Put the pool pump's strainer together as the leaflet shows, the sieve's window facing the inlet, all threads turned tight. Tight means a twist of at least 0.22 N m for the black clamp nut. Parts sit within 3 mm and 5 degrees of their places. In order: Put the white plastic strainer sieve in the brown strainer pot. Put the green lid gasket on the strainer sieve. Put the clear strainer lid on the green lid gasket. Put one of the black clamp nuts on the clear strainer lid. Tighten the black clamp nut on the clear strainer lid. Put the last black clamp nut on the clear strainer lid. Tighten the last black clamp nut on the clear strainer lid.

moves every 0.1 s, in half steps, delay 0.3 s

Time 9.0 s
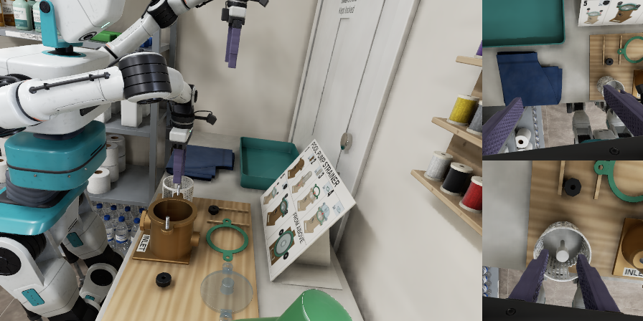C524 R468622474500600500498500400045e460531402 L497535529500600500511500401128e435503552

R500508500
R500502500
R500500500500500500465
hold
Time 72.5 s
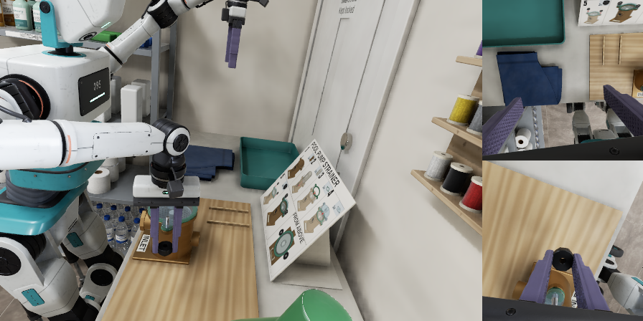C524 R475620393501600500403501477030e422543339 L497535529500600500511500401128e435503552

R494472555498466501500
R494502555500470500500
R495510534500482500500
R497504513502494499500
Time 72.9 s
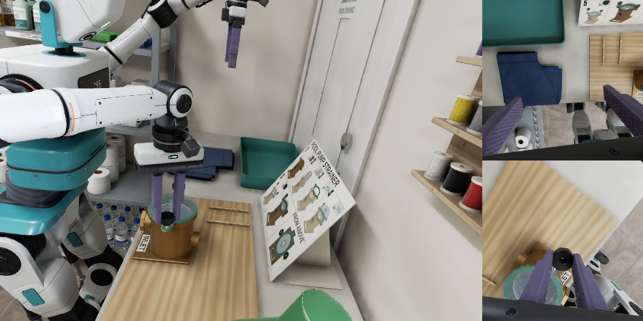C524 R474604398500600500413500451030e424537341 L497535529500600500511500401128e435503552

hold
hold
R500508500
R500516500
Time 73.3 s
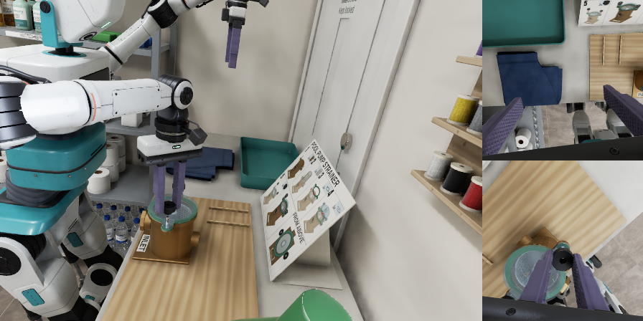C524 R473604406500600500421500439030e429536345 L497535529500600500511500401128e435503552

R499518498
R501516497
R502516499e501498502
R501516502
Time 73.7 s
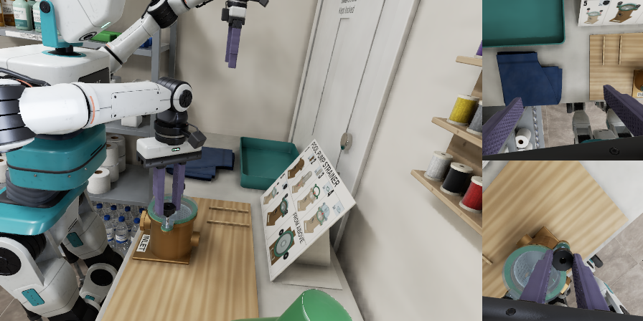C524 R472606406500600500421500439030e429537344 L497535529500600500511500401128e435503552

R500512500
R500510500
R500506500
hold
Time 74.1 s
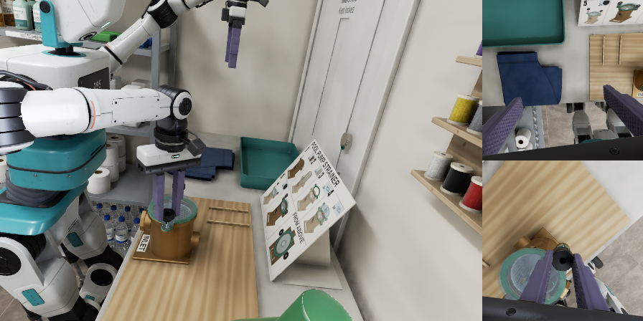C524 R473609406500600500421501439030e429537344 L497535529500600500511500401128e435503552

hold
R500502500500546500500
R501502502500592500500
R501502502500608500500e499488503
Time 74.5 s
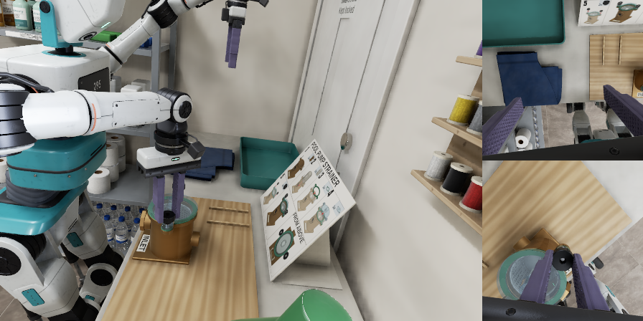C524 R473610406500600500421501439030e429537344 L497535529500600500511500401128e435503552

R500502500500610500500
R500502500500610500500
R502502499500610500500
R502502499502610499500e500492504
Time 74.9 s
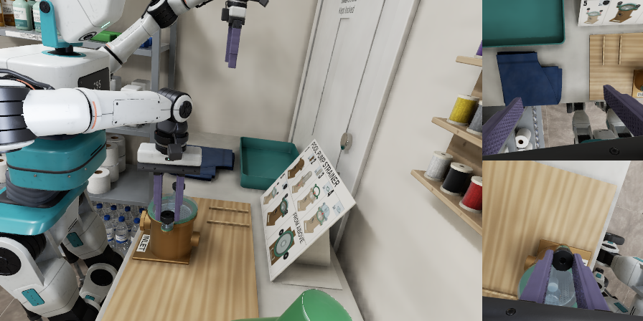C524 R473610406500600500400500499030e429536345 L497535529500600500511500401128e435503552

R502502499502612499500
R502502499500612500500e500488504
R502502499502610499500
R502502499502610499500
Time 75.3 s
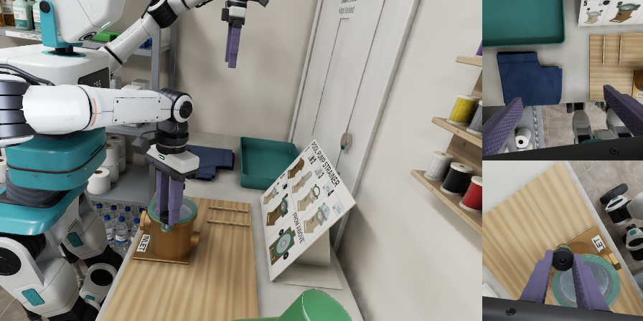C524 R473610406500600500431500573030e429535345 L497535529500600500511500401128e435503552

R501502497502610499500e496490502
R501500497502610499500
R501500497502610499500
R501500497502610499500e495490503
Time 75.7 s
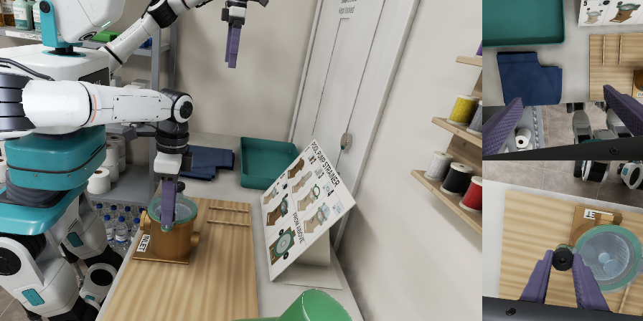C524 R473611406500600500507500600030e429533346 L497535529500600500511500401128e435503552

R499500498502610499500
R499500498502610499500
R499500498502610499500e495486503
R499500498502610499500
